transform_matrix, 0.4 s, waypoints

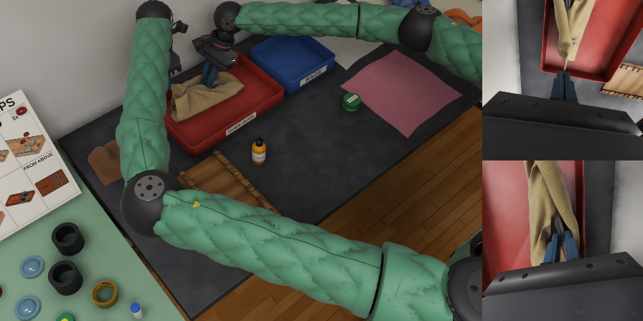R 997 103 42, 3 40 -92, 98 18 12, 11. L 973 251 143, 0 0 -100, -100 0 0, 1. Base. Camera 106 683 1091, 46 -37 -81, -62 -78 0
right matrix: -0.214 0.976 0.035 0.997 0.898 0.183 0.400 0.103 0.384 0.117 -0.916 0.042; gripper: 0.011
left matrix: 0.004 -1.000 -0.001 0.973 -1.000 -0.004 -0.001 0.251 0.001 0.001 -1.000 0.143; gripper: 0.001
base: 0.000 0.000 0.000

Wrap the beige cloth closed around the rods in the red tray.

right matrix: -0.188 0.982 0.031 0.994 0.892 0.157 0.424 0.104 0.411 0.107 -0.905 0.038; gripper: 0.006
left matrix: 0.005 -1.000 -0.001 0.973 -1.000 -0.005 -0.001 0.252 0.001 0.001 -1.000 0.144; gripper: 0.003
